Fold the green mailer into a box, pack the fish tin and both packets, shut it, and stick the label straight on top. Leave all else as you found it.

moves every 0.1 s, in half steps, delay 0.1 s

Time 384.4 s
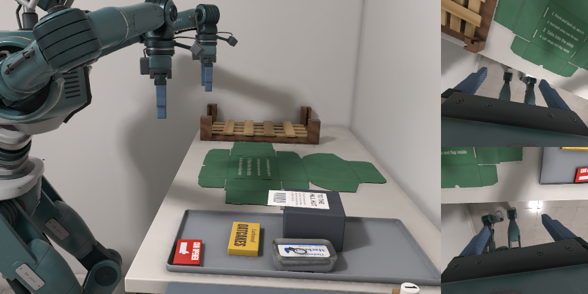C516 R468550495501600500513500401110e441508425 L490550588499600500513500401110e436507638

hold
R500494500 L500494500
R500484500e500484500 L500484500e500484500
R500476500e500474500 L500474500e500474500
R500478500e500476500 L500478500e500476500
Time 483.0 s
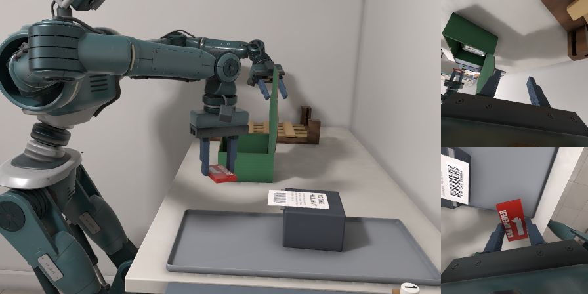C516 R503574468500600499409500458044e442510424 L548559605527564428593500535056e460521659

R524496616502466500500e570486558
R526498610502464500500e566490562
R525500608502460500500e563494567
R525500604500456498500
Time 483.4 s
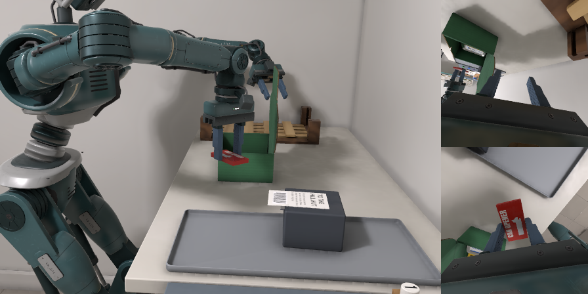C516 R509574495499600500427500431044e457508438 L548559605527564428593500535056e460521659

R525502602500452498500
R524502600502450500500
R524504598502450500500
R526504598500450498500
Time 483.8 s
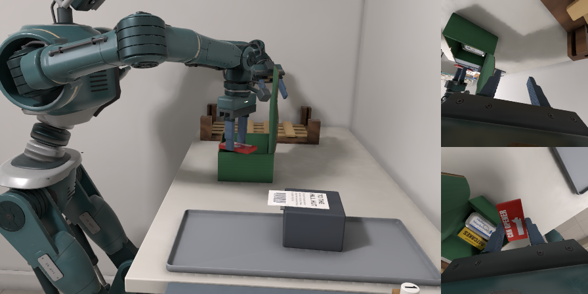C516 R513575514500600500453500412044e468509455 L548559605527564428593500535056e460521659

R526504598500448498500e535508586
R524504598502448500500e531510591
R523504590502452500500e523512584
R515502557502470500500
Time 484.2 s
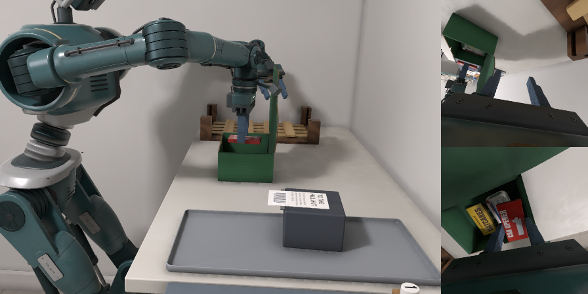C516 R519575535500600500489500401044e475512474 L548559605527564428593500535056e460521659

R504502520
hold
R500500498500500498500
hold
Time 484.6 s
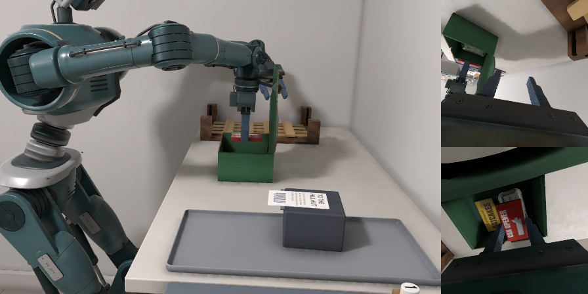C516 R519576538500600500494500400044e476512476 L548559605527564428594500535056e460521659

R500504500
R500530498
R500558498
R502568500
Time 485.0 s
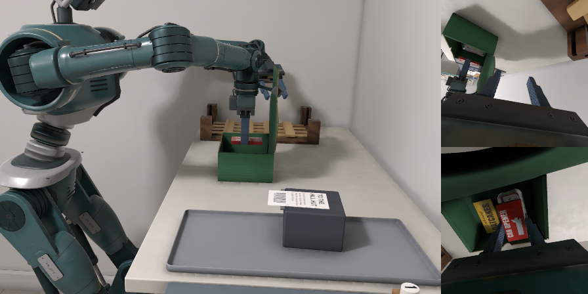C516 R519582537500600500494500400044e476515476 L548559605527564428594500535056e460521659

R500562500
R500546500
R500532500500500500510
R500516500
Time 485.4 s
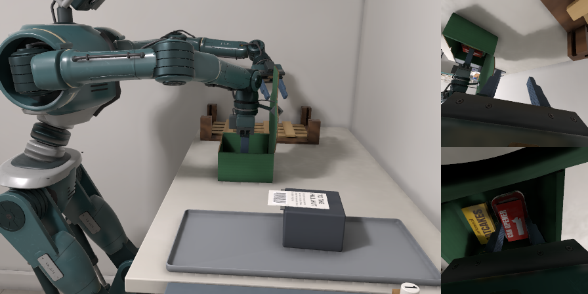C516 R519593537500600500494500400052e477521477 L548559605527564428594500535056e460521659

hold
hold
R500500500
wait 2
R500458500
R500420500500502500526
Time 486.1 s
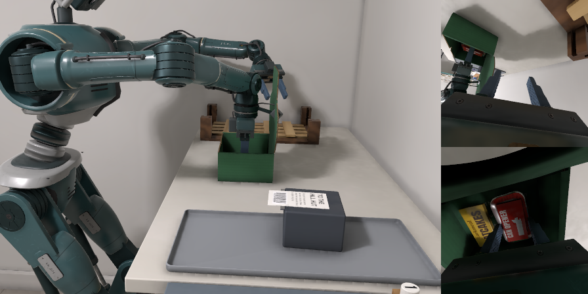C516 R519593537500600500494500400054e477520477 L548559605527564428594500535056e460521659

R498414496500512500500
R493434491500526500500
R490458483500544500500
R483478478500558502500
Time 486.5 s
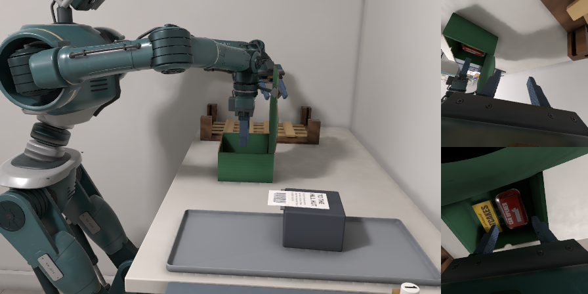C516 R518576536501600500480500402080e475512473 L548559605527564428594500535056e460521659

R483492474498566502500e489476475
R485498474498570500520
R491500473500572500500
R495502474500572502500
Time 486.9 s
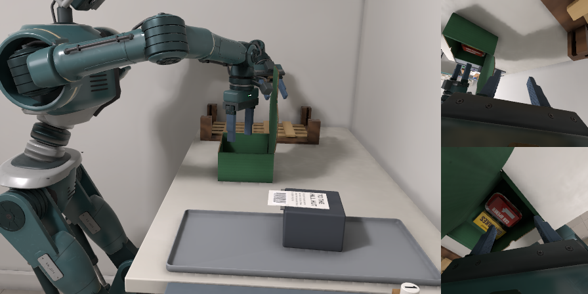C516 R515574530500600500431500428091e473508468 L548559605527564428594500535056e460521659

R501504474500574502500
R505506475498574500500 L501500496498498498500
R511506474498572500500 L515496476487494494500
R513508476500568500500 L527494454476492489500
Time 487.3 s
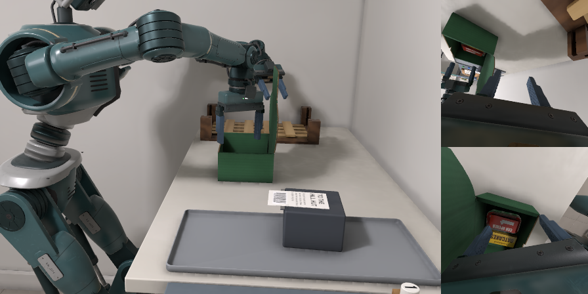C516 R515575525500600500405500468100e472507465 L548559604529563427593500537056e460522659

R512516480500556500500 L527494444474492489500
R508524487500542500500 L519494443479494493500e509514491
R505534493500522500500e502508502 L507496447487496496500e509502493
R502538498 L494498452
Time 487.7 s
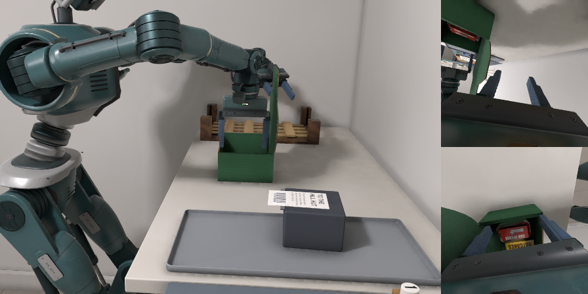C516 R518579521500600500400500506100e472508464 L553558592536548420591500541056e462525657

R498526500 L474500467
L458502485
L451504492500502500500
L452502488
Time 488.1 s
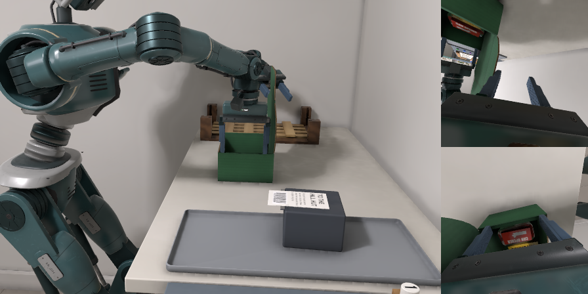C516 R518581521501600500400501506100e472508464 L546558586537547420591500542055e457524661

L457502475500506500500
L463504464500510500500
L474504455500518500500
L483504448500524502500
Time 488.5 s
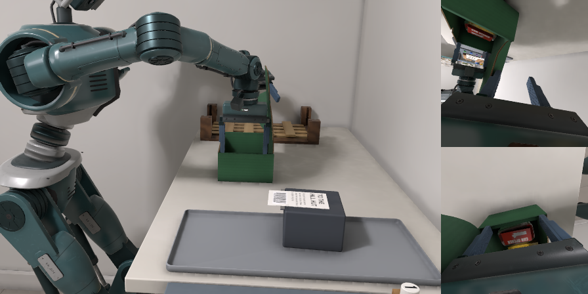C516 R518581521501600500400501506100e472508464 L537558580531547417594499534055e456525663

L493506442500532502500
L499506442500536500491
L503506441500536500500e555504443
L503504441500536502460
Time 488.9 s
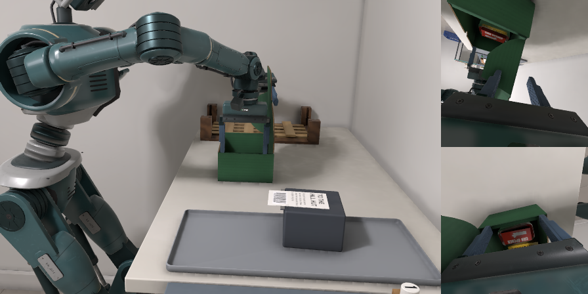C516 R518581521501600500400501506100e472508464 L535559570512547413599500513050e466526653

L509500446500528500460
L512504454500520500462
L510504470500510500500
L508504485500504500500
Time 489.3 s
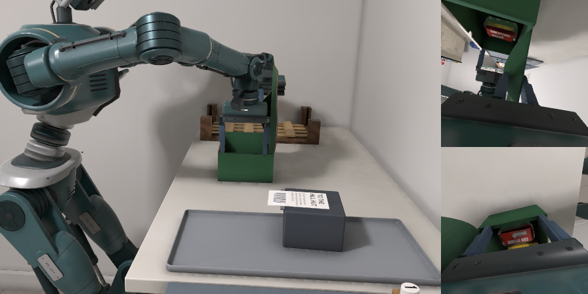C516 R518581521501600500400501507100e472508464 L537559560495547412600500494016e474527643

hold
hold
hold
R498492498502500502500
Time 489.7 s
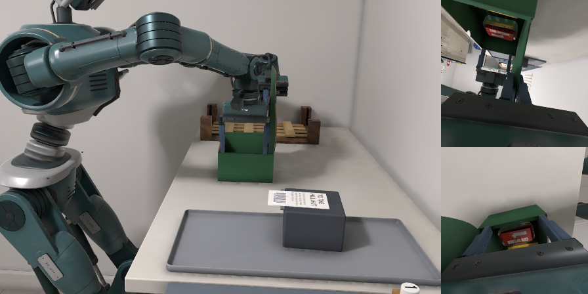C516 R518581521501600500400501506100e472508464 L537559559494547412600499492008e475527642

R497468490506500501460
R498454464520500500460 L502504498
R496454438534498498460
R498462420544500497467
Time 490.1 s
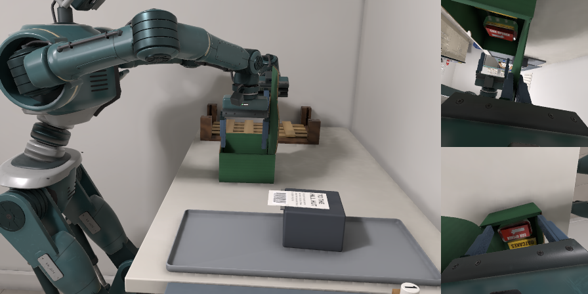C516 R517575516501600510400500507084e466507451 L537559559494547412600500493008e474528642

R500468417546502496500 L502502500
R516468421546510494500
R536468435545518492500
R562468446545530490500
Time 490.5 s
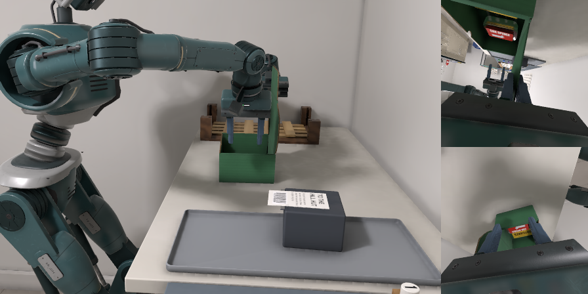C516 R519567499506591542401501512056e453515431 L537559559494547412600500493008e475528642

R581470454543538489500e479528476
R586472465543542487500e488528485
R588472477542542485500e493530491
R579478502542532485500e502536500
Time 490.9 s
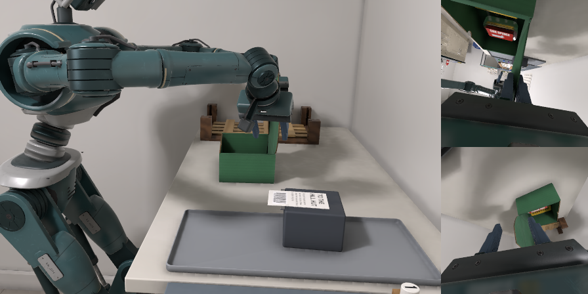C516 R539560489532568566409501542056e450522428 L537559559494547412600500493008e475528642

R564484532538520483500e515540510
R545490555528512484500e518530514
R524496562517508490500
R499498555509504495500
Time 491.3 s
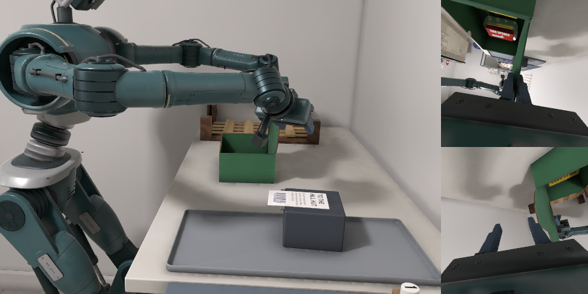C516 R548557497545549574414500551056e453528430 L537559559494547412600500493008e475528642

R477502543
R459502527
R448500523
R449502527500498500500
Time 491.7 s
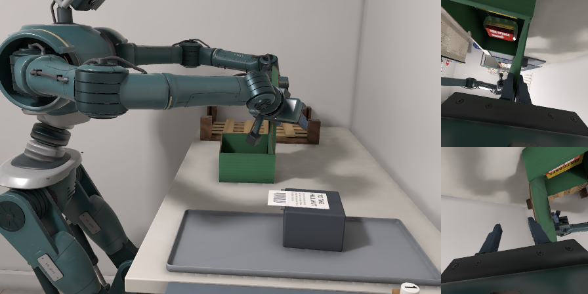C516 R543557505547547575415500553055e450527427 L537559559494547412600500493008e475528642

R456502534500494500500
R467504546500486502500
R480504553500476502500
R491504558500468500500
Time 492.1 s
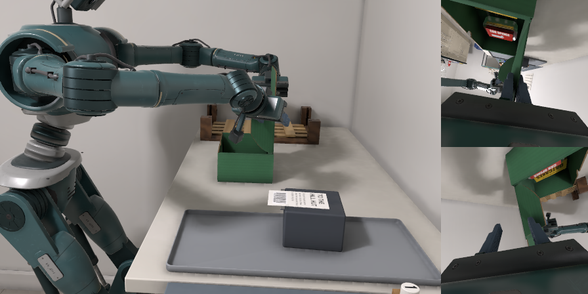C516 R535558513542547578412500547055e450527428 L537559559493547412600499492008e475528642

R499504559500462500491
R503504560498460500500
R507502560500462500460 L502502500
R515502555500468500460
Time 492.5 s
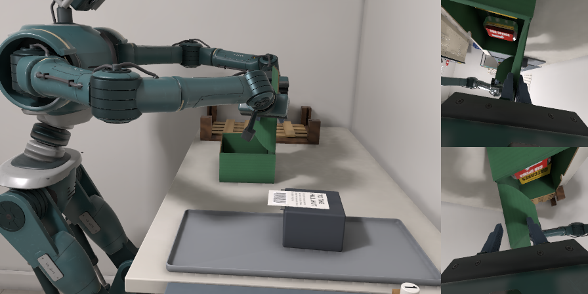C516 R535558526517547587402500519038e461532439 L538559559495547412600500494008e474528642

R516502550500474500462
R512502535500484500500
R508502517
hold
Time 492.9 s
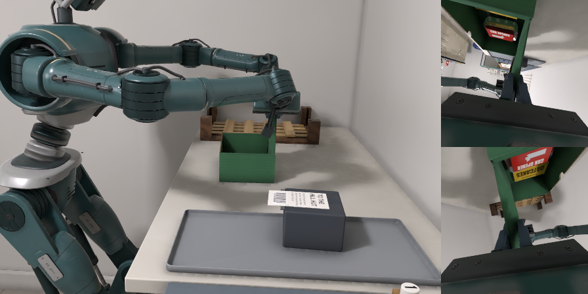C516 R537558533505547588400500505010e468533450 L537559559494547412600499493008e474528642

hold
hold
R487506506499506478500e484494468 L483504496498498480500
R471508508499506458500e462498440 L468508498497498458500
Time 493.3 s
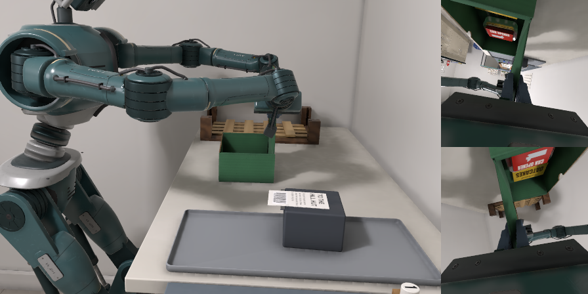C516 R537558533504547588400501504009e467533448 L537559559495547412600498493008e473528644

R463514507498506448500e456510437 L460512499496498448500
R467518508498506448500 L462514499496498448500
R469520508498504450500 L464518498496500450500
R468524506498504450500 L466522498496500450500
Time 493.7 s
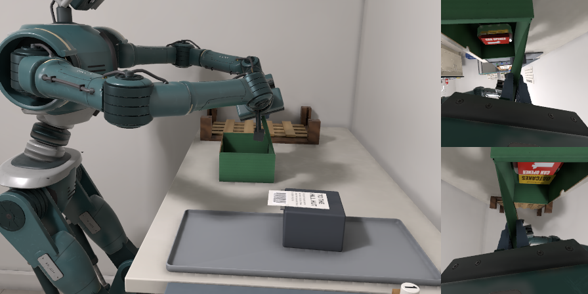C516 R529560534522544587408539504009e458535436 L529561560513544411592461494008e463531656

R470528506498504450500 L465524496494500450500
R472530505500504450500 L468526498494500450500
R474530505500504450500 L469530498494500450500
R478528505501504456500 L471528498494500454512
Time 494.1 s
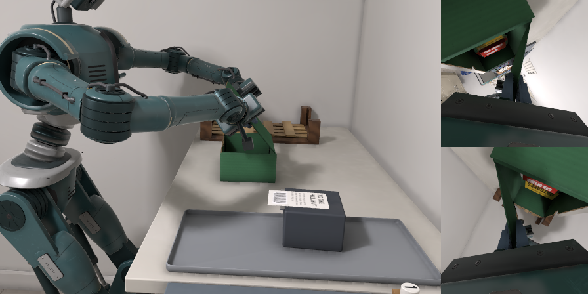C516 R522566534538534586430571503009e451541430 L523566560528534410570429495008e454539663

R488518503501504474500 L479518497497500472500
R498506502503502492500 L488504499
L491492521
L484486546
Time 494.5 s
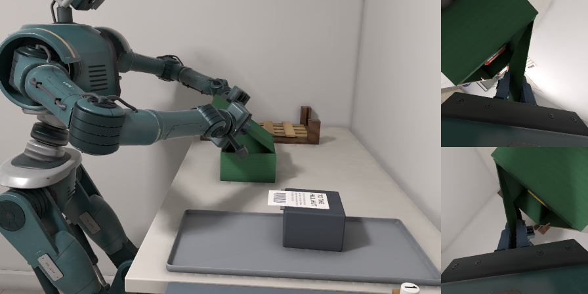C516 R520569535543528586443582502009e449544429 L519569561533528410557418496020e450543665

R500502500502502500500 L480482565498500500500
L479480571500500500480e446478533
L478476567506502499500e449466530
L477470559514504500500
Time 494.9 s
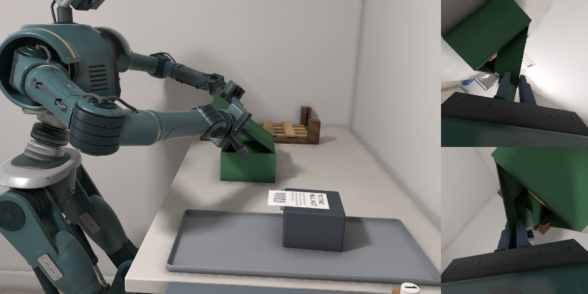C516 R520569535544528585443582502009e449543429 L515565574533528410557418496010e438538672

L476456535532510498500
L477444511550514496500
L479440497560516495500
L482442488564516494500
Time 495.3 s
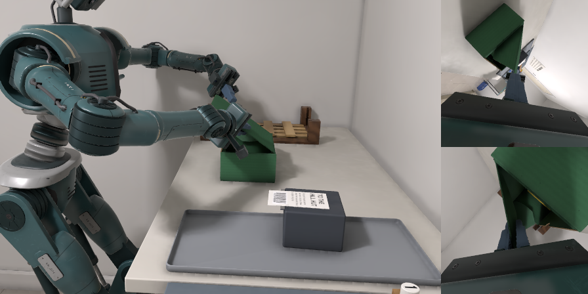C516 R520569535544528585443582503009e449544429 L509555581527551419554422469000e438529673

L482454472560522495500
L482464454554528495500
L481478432548538494500
L479494416540546497500
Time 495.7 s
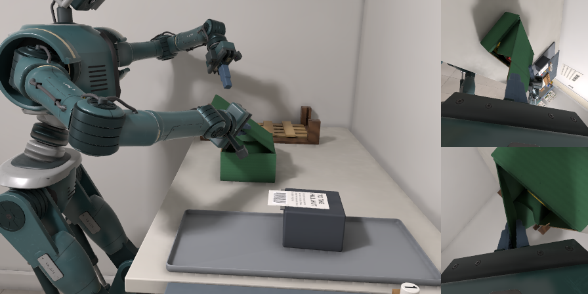C516 R520569535544528585443582503009e449544429 L506546574518580443540441430000e457521661

L480502406536548498500e592456398
L480504404534548498500
L480508408532546498500
L482516420528542499500
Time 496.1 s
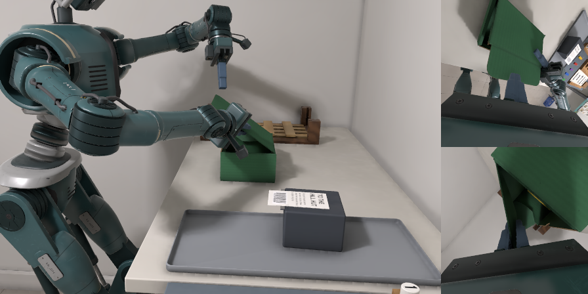C516 R520569535544528585443582503009e449544429 L501546554503593464510463407000e475512638

L486532449518526498500
L489548479506512499500
L488556498
L484558500500500500500
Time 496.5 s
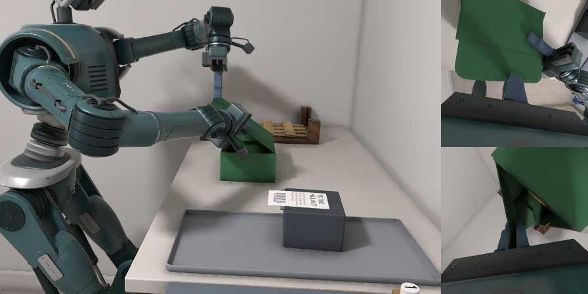C516 R520569535544528585443582503009e449543429 L499553545498597474493474404000e479514630

L486562500
L494564501
L508560501e501524506
L524554499
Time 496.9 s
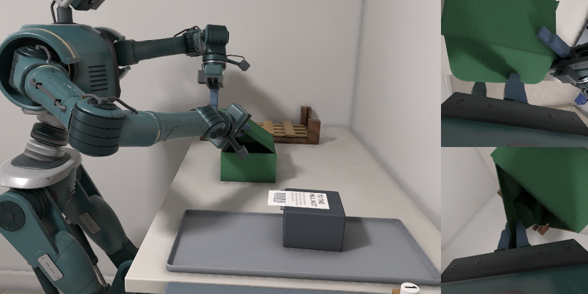C516 R519570535544528585444583502009e449544429 L497565545499597474493474404000e479519631

L540542499
R500498502504500501500 L548534498
R494504503503498492500 L532524498
R488512503502498482500 L506516499
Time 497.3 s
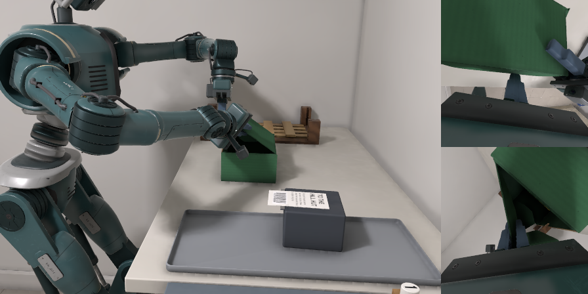C516 R520569535545527585444583503009e449544429 L505573545498597474494474404000e481523629

R484518504501498476500 L494506501
R486518504499498476500 L494502503
R488516503500498484500
L500502500
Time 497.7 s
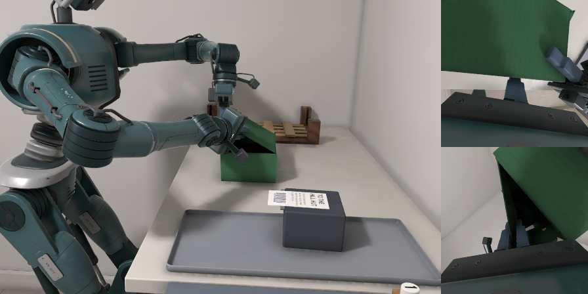C516 R519571534549521585458591502009e446550428 L503575545498597474494474404000e480524630

hold
hold
R495508507503500508500 L504498501500502500500
R499500504502502516500 L506496501500504500500
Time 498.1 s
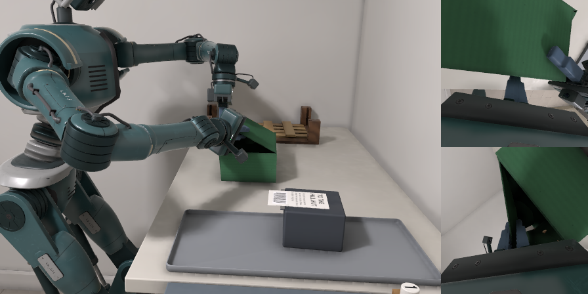C516 R519571534549520585458591503009e446549428 L503575545498597474494474404000e480524630

R502490502505504522500 L506496501500506500500
R506482497505506522500 L506496501500506498500
R502486500 L512498501500504498500
L518498498
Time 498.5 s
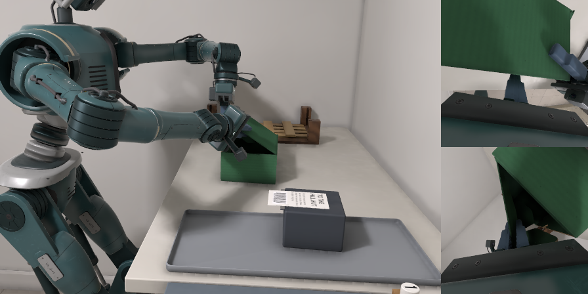C516 R521569533549526583446584506009e450537428 L504574545497597474490474404000e481524629

R495498505502498500500 L520500498
L520500498
R491504505501498492500 L512504499
R487510506500498482500 L502506500
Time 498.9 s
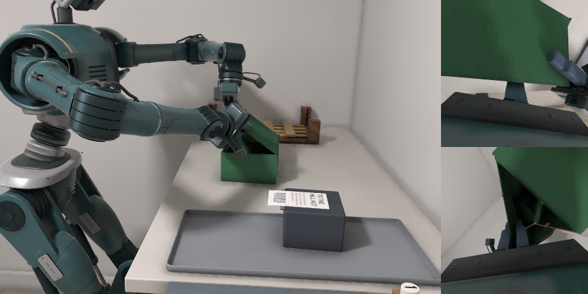C516 R521569533550526583446584506009e450537428 L508574545497597474489474404000e481524628

R485516506499498478500 L496504500
R487516506499498478500 L494502501
R489510505498498486500
hold
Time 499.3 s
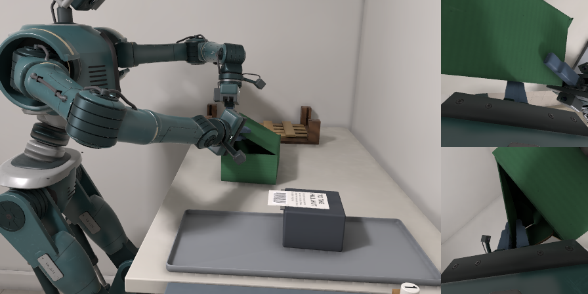C516 R520572533553520582459591505008e449541428 L507575545497597474489474404000e481524628

hold
hold
L498476498500506500500
L496454497500512500500
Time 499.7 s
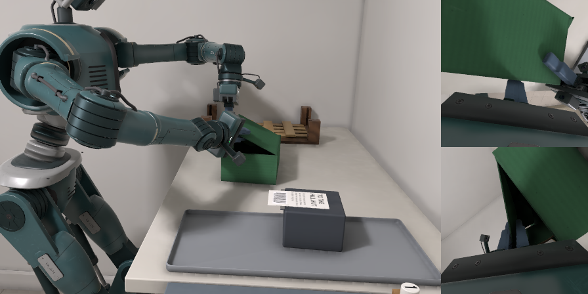C516 R520572533553520582459591504008e449540428 L507575545497597474489474404000e481524628

L506444497
L520452500
L543474505
L556498509
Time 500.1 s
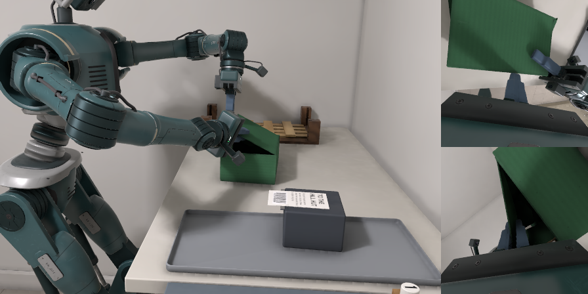C516 R519572534552520583459591504008e449541428 L510564545496597474484474405000e482520626

L545522508
R500500502502500498510 L527534505
L510524501
L504508500500500498500
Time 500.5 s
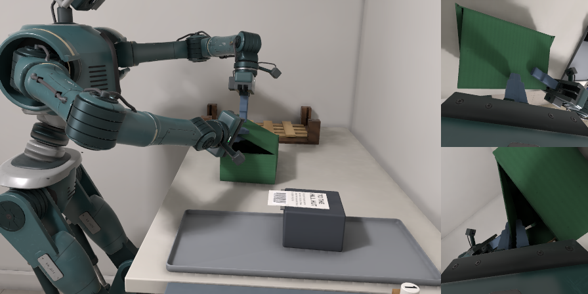C516 R519572534552520583459591503013e449542428 L518568546495597474484474405000e482522624

hold
R500500498502500500500
R492496481
R481492460
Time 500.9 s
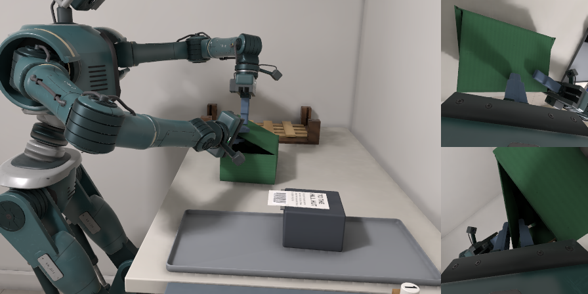C516 R519572534552519583460591504019e446545427 L518568546496597474484474405000e482522624

R473490447
R468490439
R466486436
R466486436500500496511 L498506502
